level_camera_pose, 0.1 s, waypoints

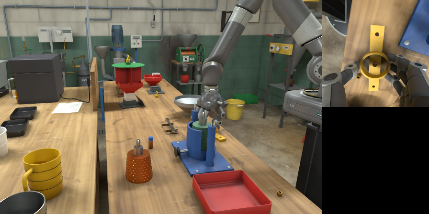R 226 455 1108, 0 100 0, -88 0 -47, 79, tips 0 -53 176, 30 39 178, 0 49 178, -30 38 178. Camera 486, 0 30 95, 100 0 0
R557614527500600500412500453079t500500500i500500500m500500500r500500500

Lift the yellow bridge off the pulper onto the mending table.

R557614527500600500412500453084t500497500i500503500m500503500r500503500
